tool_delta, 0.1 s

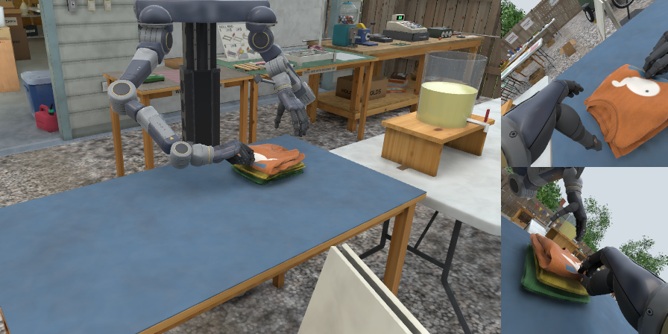R 11 580 1336, 72 67 18, 63 -74 22, 0, tips 16 48 120, 24 59 125, 6 51 122, -10 42 56, -22 42 51. L 146 505 1475, -4 99 -11, -55 7 83, 96, tips 15 16 121, 21 -108 122, 4 -110 124, -12 -110 120, -28 -107 100. Base. Camera 639, 1 41 91, 100 -3 0

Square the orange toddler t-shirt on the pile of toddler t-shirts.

R500500500t502519491i497484494m500492497r500501499l500500500 L500500500t500500500i500500500m500500500r500500500 B500500500
